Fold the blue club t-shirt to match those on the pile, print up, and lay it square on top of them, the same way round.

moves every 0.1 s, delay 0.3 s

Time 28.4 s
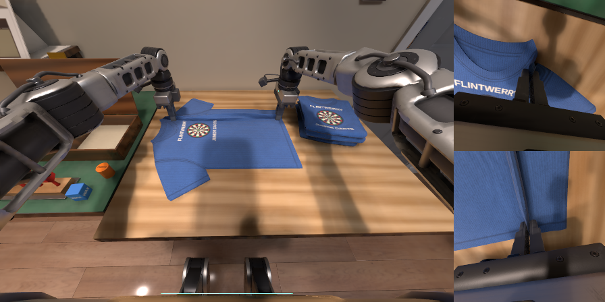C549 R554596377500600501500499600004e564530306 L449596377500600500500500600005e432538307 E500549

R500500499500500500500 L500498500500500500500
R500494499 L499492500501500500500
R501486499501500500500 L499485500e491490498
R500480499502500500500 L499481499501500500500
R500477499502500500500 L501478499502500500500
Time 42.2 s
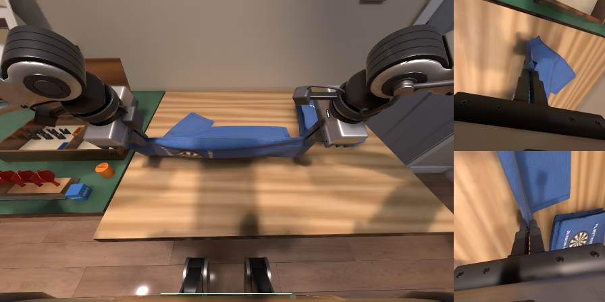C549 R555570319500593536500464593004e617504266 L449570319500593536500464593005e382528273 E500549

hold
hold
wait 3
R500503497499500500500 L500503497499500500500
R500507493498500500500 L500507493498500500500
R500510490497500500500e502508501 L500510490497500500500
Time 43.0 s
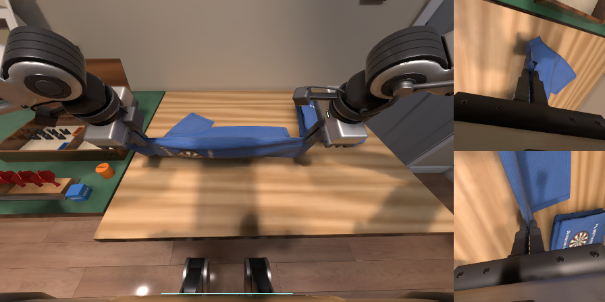C549 R555570319500593536500464593004e617504266 L449570319500593536500464593005e382528273 E500549

R500511488496500500500e504512501 L500511488496500500500
R500513486495500500500e504511501 L500513486495500500500
R501515485495500500500 L500515485495500500500
R500516484495500500500 L500517484494500500500
R500517483494500500500 L500517483494500500500
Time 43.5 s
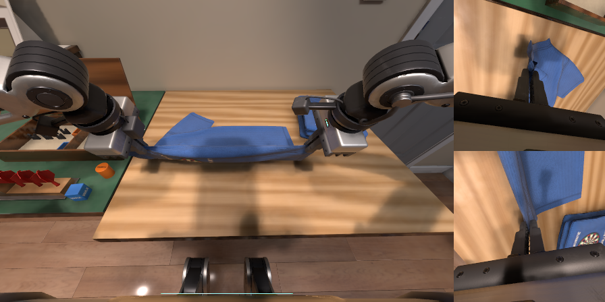C549 R554575313500595530500470595004e618508266 L449575313500595530500470595005e381530272 E500549

R500518483493500500500 L500517483494500500500
R501518483493500500500 L500518483494500500500e498502497
R501517484494500499500e503514503 L500518484493500500500
R500516485494500499500e502512504 L501516485493500499500
R500515487494500500500 L501515487494500499500
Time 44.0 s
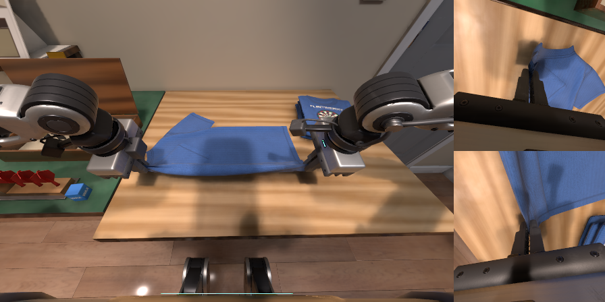C549 R554584305500598521500479598004e619511267 L449583305500598521500479598005e380532271 E500549

R500513488495500500500 L500513489495500500500
R500511490496500500500 L500511491496500500500
R500509493496500500500 L500509493497500500500
R500505496 L500505496498500500500
L500501498
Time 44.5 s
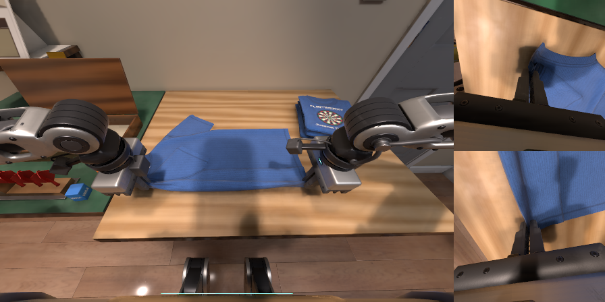C549 R554592298500599511500489599004e619515268 L449592298500599511500489599005e380534270 E500549

hold
hold
R500500497498500500514 L500500497498500500514
R500500494496500500532 L500500494496500500532
R500499492496500500500 L500499492495500500500
R500499491496500500512 L500499492495500500511
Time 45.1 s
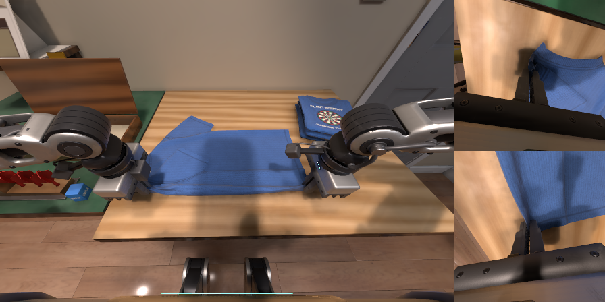C549 R554593297500600509500491600004e619516269 L449593297500600509500491600005e380535269 E500549

R501497493496500500500 L500497493497500500500
R500495495497500500500 L500495495498500500500
R500489498 L500489497
R500483500 L500483500499500500500
R500477503 L500477503
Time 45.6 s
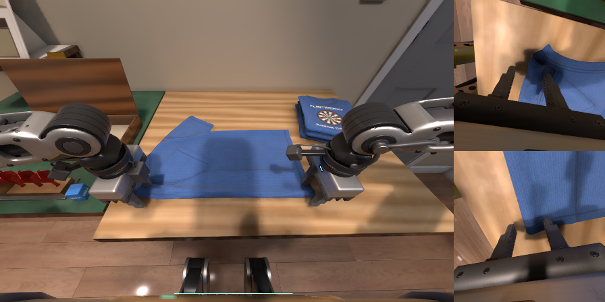C549 R555593293500600501500499600048e619516268 L449593293500600501500499600048e380535270 E500549

R500475505 L500475505
R500483504 L500484504
L500494502
hold
hold
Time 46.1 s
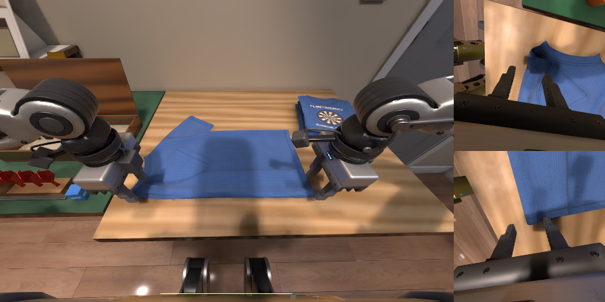C549 R554583293500600500500500600048e620513266 L449583293500600500500500600048e380531270 E500549

R500495507 L502495509
R500489514e494491504 L504488519
R500486518 L505485525
R500486520500500500497 L505485527
R500489523 L506489530
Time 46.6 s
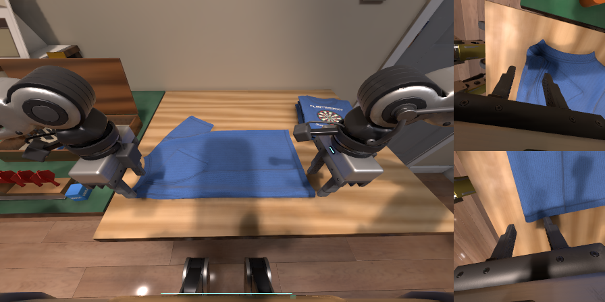C549 R555581295500600500500500600048e620513266 L449581295500600500500500600048e381531271 E500549

R499493525 L507494534e515494519
R499497527 L508498537
R500499529 L508500539
R500500531 L508501540
R499501531 L509501541
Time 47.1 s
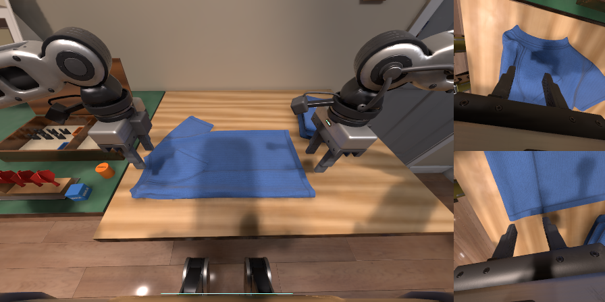C549 R555574306500600500500500600045e616509270 L452574311500600500500500600048e387528280 E500549

R499501532 L509501542
R500501533e486499515 L509501542
R500501533e485498515 L509501542
R500502532e485500515 L509502542
R500502531 L509502540
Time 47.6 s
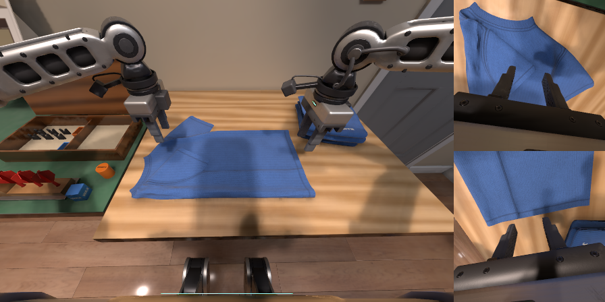C549 R554574323500600500500500600045e610509278 L457574332500600499500501600048e399528292 E500549

R499502530 L508503538
R499502528 L508503536
R500503526 L507503534
R500503523 L507502531
R500503520 L506502527
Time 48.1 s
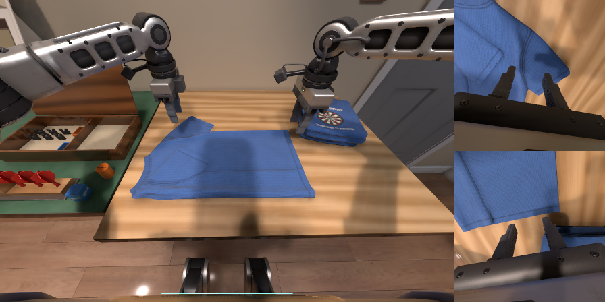C549 R554575340500600500500500600045e602509286 L462576354500600499500501600048e414528301 E500549

R500502512 L503501516
hold
hold
L500500500
hold
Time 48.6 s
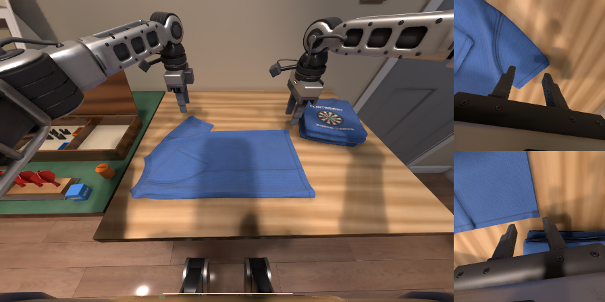C549 R555577351500600500500500600045e595512292 L466577368500600499500501600048e430528306 E500549

R500502500 L501503501
R500505499 L501505502500500500497
R501509498 L502509504
R501512498500500500497 L502512505
R501515498 L502515505
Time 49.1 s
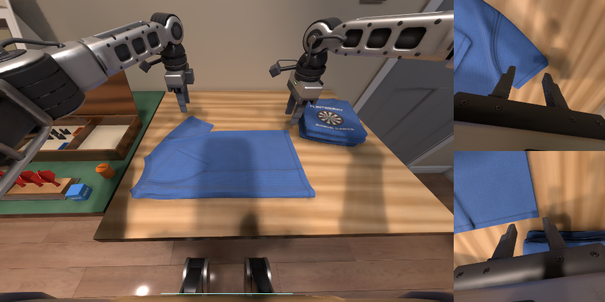C549 R555578351500600500500500600045e596512292 L466578369500600500500500600045e431529306 E500549

R501517497 L502517506500500500496
R501518498 L502518505
R501519498 L502519504
R501519499 L501520503
R501518499500500500497e498504502 L500518502
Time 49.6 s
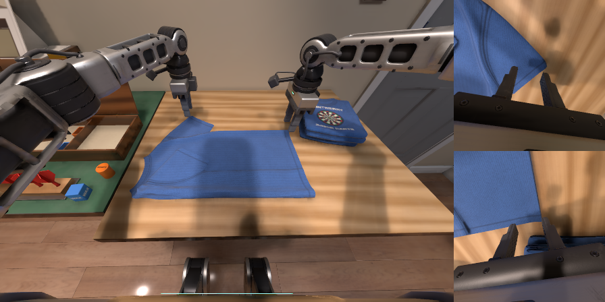C549 R555585350500600500500500600042e596515292 L467585372500600500500500600041e434532307 E500549

R500516500 L501516501e502504499
R499512500 L500514501
R500509500 L500510501
R500507500 L500507500
R500504500 L500504500
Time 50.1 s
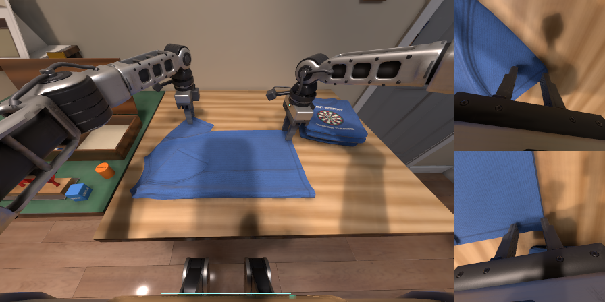C549 R555595349500600500500500600039e596519294 L467595373500600500500500600041e438536307 E500549

hold
hold
R500503499500500500497 L500503499500500500495
R500503498500500500492 L500503498500500500490
R500503498 L500504497
R501503498499500500497 L500504497499500500497
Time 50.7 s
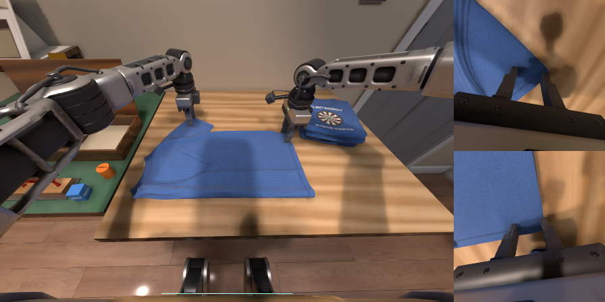C549 R555596350500600500500500600039e596519294 L467597373500600500500500600041e438537307 E500549

R501503497 L500503497
R500503497500500500496 L500503497499500500496
R500503496 L500504496
R500503497500500500496 L500504497500500500496
R501503497 L499503497
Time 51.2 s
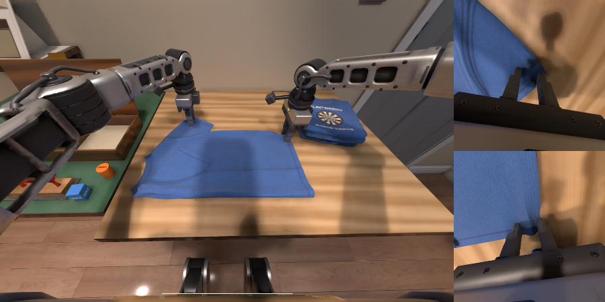C549 R555596349500600500500500600028e596519294 L467596372500600500500500600028e436537307 E500549

R501503497499500500496 L499503497499500501496
R501503497 L500504497
R500503497499500500496 L500504497499500500496
R500503497 L500503496
R500503497500500500494 L499503496500500500494
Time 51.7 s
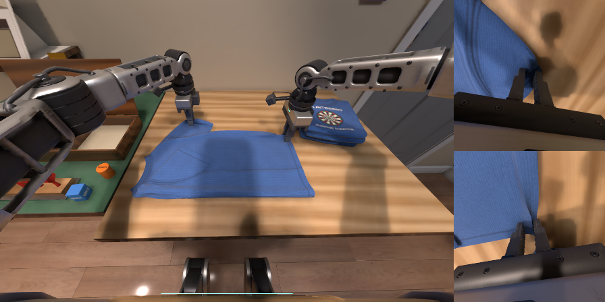C549 R555596347500600500500500600016e597519293 L467596371500600501500499600016e434537307 E500549

R501503496500500500494 L499504496500500500494
R501503495 L500504496
R501503496 L500504496
hold
hold
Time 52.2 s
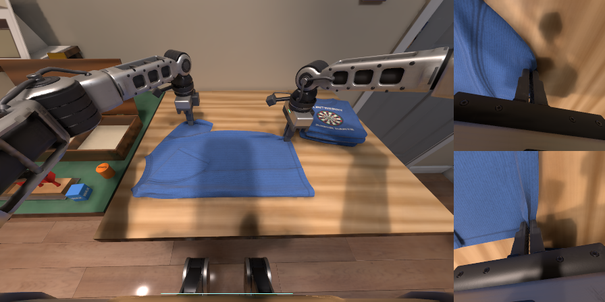C549 R555596346500600501500499600005e598519292 L467596369500600501500499600004e432537306 E500549

hold
hold
hold
hold
hold
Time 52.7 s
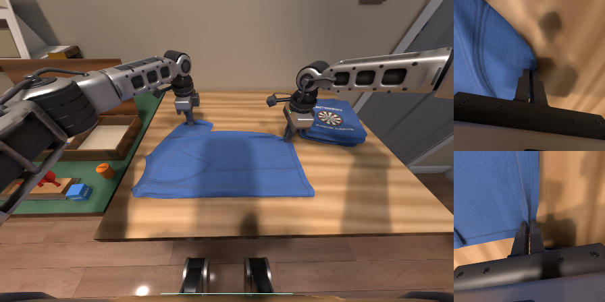C549 R555596345500600501500499600005e599519292 L468596369501600501500499600004e431537306 E500549

R501500499500500500500 L499496499
R501497499501500500500 L499489499500500501500
R500494499502500500500 L500481498502500500500
R500491499504500500500 L500476497503500500500
R500489499505500500500 L500472495504499500500
R500489498505500500500e504495496 L500469492504500500500e484483496
R499489498505500500500 L500468488504500500500e483482495
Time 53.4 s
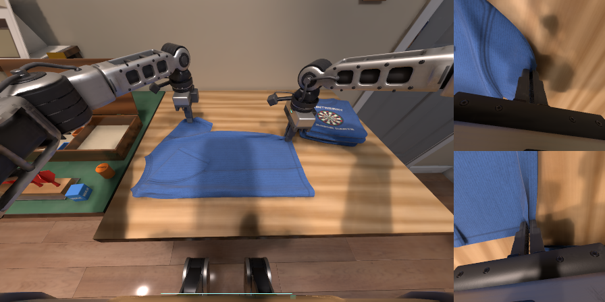C549 R555594345500600503500497600004e600518291 L467591368500600502500498600004e429535306 E500549

R500490498506500500500 L500469485504500500500e482483493
R501491497507501500500 L500471480505500500500e478486491
R501492496507500500500 L500473476505500500500
R500493494506500500500 L500477472505500500500
R500494493506500500500 L501481469505500500500
